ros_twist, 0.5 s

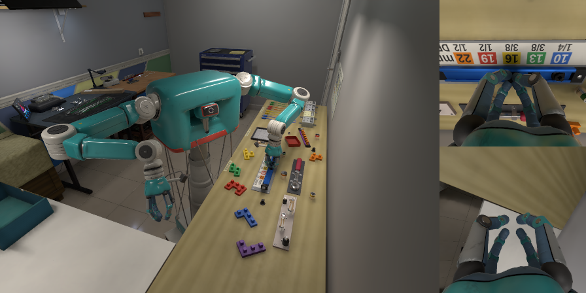R 423 -405 167, 45 -13 -88, 20 -95 24, 22, tips 0 -18 123, 17 0 123, 0 17 123, -18 0 123. L 336 228 29, 1 -2 -100, -97 25 -1, 3, tips 0 7 122, 11 0 124, 0 -10 123, -6 0 122. Base. Camera 960 -577 745, -68 52 -52, 61 79 -2

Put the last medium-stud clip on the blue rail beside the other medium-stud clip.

right_twist: {linear: {x: 0.000, y: 0.000, z: 0.000}, angular: {x: 0.00, y: 0.00, z: 0.00}}
right_gripper: {position: 0.022}
right_thumb: {thumb_x: 0.000, thumb_y: 0.000, thumb_z: 0.000}
right_index: {index_x: 0.000, index_y: 0.000, index_z: 0.000}
right_middle: {middle_x: 0.000, middle_y: 0.000, middle_z: 0.000}
right_ring: {ring_x: 0.000, ring_y: 0.000, ring_z: 0.000}
left_twist: {linear: {x: 0.002, y: -0.002, z: 0.005}, angular: {x: 0.00, y: 0.00, z: 0.00}}
left_gripper: {position: 0.012}
left_thumb: {thumb_x: 0.000, thumb_y: 0.044, thumb_z: 0.025}
left_index: {index_x: 0.068, index_y: 0.000, index_z: 0.042}
left_middle: {middle_x: 0.000, middle_y: -0.062, middle_z: 0.039}
left_ring: {ring_x: -0.058, ring_y: 0.000, ring_z: 0.038}
cmd_vel: {linear: {x: 0.000, y: 0.000}, angular: {z: 0.000}}
